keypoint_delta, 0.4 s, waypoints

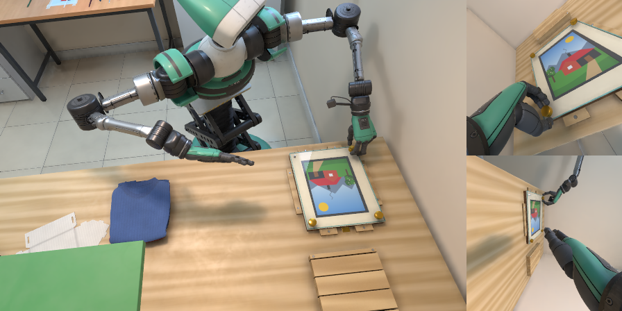R -82 732 407, 34 64 -69, 90 -1 43, 30, tips 55 104 74, 27 144 97, 5 153 102, -18 145 97, -40 123 85. L 388 884 625, 1 100 2, -18 -2 98, 27, tips 15 -26 124, 24 -67 125, 5 -68 125, -10 -42 56, -22 -41 51. Base. Camera 922, -5 82 57, 100 6 0

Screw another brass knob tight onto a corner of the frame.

R500501500496500498504500502t500500500i500500500m500500500r500499500l500501499 L500500499463500480534499520t500500500i500498500m501500500r500501506l500502505 B500500500
